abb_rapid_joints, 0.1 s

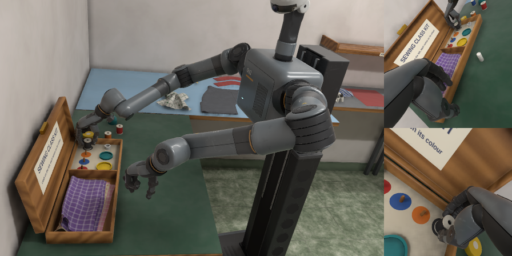R joints 42 45 -54 79 31 -56 59, 702 -254 851, 0 -1 -100, 98 -18 0, 25, tips 16 24 124, 25 66 125, 6 65 125, -14 43 57. L joints 86 80 -107 119 82 -22 9, 553 184 937, 1 1 -100, -65 76 0, 40, tips 17 -19 124, 26 -75 125, 6 -75 125, -13 -40 67. Torso joints 684. Camera 715 984 1625, -31 -82 -48, -95 29 12
T_ROB_R: MoveAbsJ [42.4,45.3,-53.6,79.0,30.6,-56.3,58.6], vmax, fine, tool0;
T_ROB_R: g_MoveTo 25.1;
T_ROB_R: Set_thumb [16.4,23.7,123.5];
T_ROB_R: Set_index [25.2,66.0,124.7];
T_ROB_R: Set_middle [5.6,64.7,124.5];
T_ROB_R: Set_ring [-13.6,42.9,56.6];
T_ROB_L: MoveAbsJ [86.3,80.1,-106.7,118.7,82.1,-22.4,9.2], vmax, fine, tool0;
T_ROB_L: g_MoveTo 40.0;
T_ROB_L: Set_thumb [17.1,-18.7,124.0];
T_ROB_L: Set_index [26.1,-75.1,124.8];
T_ROB_L: Set_middle [5.6,-75.2,124.8];
T_ROB_L: Set_ring [-13.1,-40.3,66.6];
Set_torso [684.4];

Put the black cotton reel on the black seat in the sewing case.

T_ROB_R: g_MoveTo 34.8;
T_ROB_R: Set_thumb [16.4,17.8,123.5];
T_ROB_R: Set_index [26.2,73.0,124.7];
T_ROB_R: Set_middle [5.6,72.7,124.5];
T_ROB_R: Set_ring [-13.6,41.9,59.6];
T_ROB_L: Set_thumb [17.2,-18.4,124.0];
T_ROB_L: Set_index [26.0,-74.8,125.1];
T_ROB_L: Set_middle [5.6,-75.4,124.9];
T_ROB_L: Set_ring [-13.2,-40.5,67.2];
